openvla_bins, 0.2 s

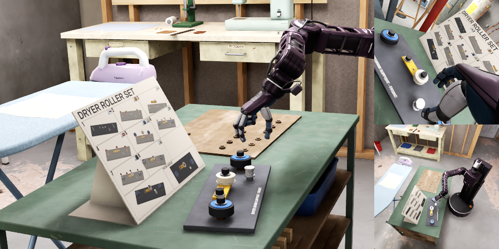R 174 30 1603, 4 96 27, -99 8 -13, 50, tips 13 8 104, 20 71 105, 6 71 105, -8 34 55, -18 33 50. Base. Camera 609, -5 -96 -27

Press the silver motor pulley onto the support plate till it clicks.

done
